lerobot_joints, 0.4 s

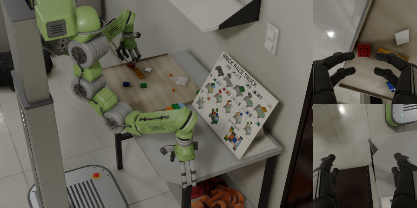R joints 55 -6 46 78 107 163 -30, 311 -529 101, 0 0 -100, 14 99 0, 126, tips 18 -74 147, 18 74 147, -18 74 147, -18 -74 147. L joints 24 -17 58 64 132 133 -140, 440 355 46, 0 -1 -100, 39 -92 1, 39, tips 19 28 130, 18 -28 131, -18 -28 130, -18 28 131. Torso joints 651. Base. Camera -322 -1700 1439, 32 72 -61, 91 -41 0
{"right_j1.pos": 55.2, "right_j2.pos": -6.2, "right_j3.pos": 45.7, "right_j4.pos": 78.1, "right_j5.pos": 107.2, "right_j6.pos": 162.5, "right_j7.pos": -30.3, "right_grip.pos": 100, "right_thumb_x.pos": 18.4, "right_thumb_y.pos": -73.8, "right_thumb_z.pos": 146.7, "right_index_x.pos": 18.4, "right_index_y.pos": 73.7, "right_index_z.pos": 146.7, "right_middle_x.pos": -18.4, "right_middle_y.pos": 73.7, "right_middle_z.pos": 146.7, "right_ring_x.pos": -18.4, "right_ring_y.pos": -73.7, "right_ring_z.pos": 146.7, "left_j1.pos": 24.1, "left_j2.pos": -17.3, "left_j3.pos": 58.2, "left_j4.pos": 64.3, "left_j5.pos": 131.7, "left_j6.pos": 132.9, "left_j7.pos": -140.1, "left_grip.pos": 31, "left_thumb_x.pos": 18.5, "left_thumb_y.pos": 27.5, "left_thumb_z.pos": 130.2, "left_index_x.pos": 18.4, "left_index_y.pos": -27.7, "left_index_z.pos": 130.6, "left_middle_x.pos": -18.4, "left_middle_y.pos": -27.7, "left_middle_z.pos": 130.5, "left_ring_x.pos": -18.4, "left_ring_y.pos": 27.9, "left_ring_z.pos": 130.6, "t1.pos": 651.3, "forward.pos": 0.0, "left.pos": 0.0, "turn_left.pos": 0.0}

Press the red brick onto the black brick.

{"right_j1.pos": 55.2, "right_j2.pos": -6.2, "right_j3.pos": 45.7, "right_j4.pos": 78.1, "right_j5.pos": 107.2, "right_j6.pos": 162.5, "right_j7.pos": -30.3, "right_grip.pos": 100, "right_thumb_x.pos": 18.4, "right_thumb_y.pos": -73.8, "right_thumb_z.pos": 146.7, "right_index_x.pos": 18.4, "right_index_y.pos": 73.6, "right_index_z.pos": 146.7, "right_middle_x.pos": -18.4, "right_middle_y.pos": 73.6, "right_middle_z.pos": 146.7, "right_ring_x.pos": -18.4, "right_ring_y.pos": -73.6, "right_ring_z.pos": 146.7, "left_j1.pos": 24.2, "left_j2.pos": -17.2, "left_j3.pos": 58.1, "left_j4.pos": 64.2, "left_j5.pos": 131.6, "left_j6.pos": 132.6, "left_j7.pos": -140.2, "left_grip.pos": 31, "left_thumb_x.pos": 18.5, "left_thumb_y.pos": 26.8, "left_thumb_z.pos": 130.1, "left_index_x.pos": 18.4, "left_index_y.pos": -27.8, "left_index_z.pos": 130.5, "left_middle_x.pos": -18.4, "left_middle_y.pos": -27.8, "left_middle_z.pos": 130.4, "left_ring_x.pos": -18.4, "left_ring_y.pos": 28.0, "left_ring_z.pos": 130.5, "t1.pos": 651.3, "forward.pos": 0.1, "left.pos": 0.0, "turn_left.pos": 0.0}
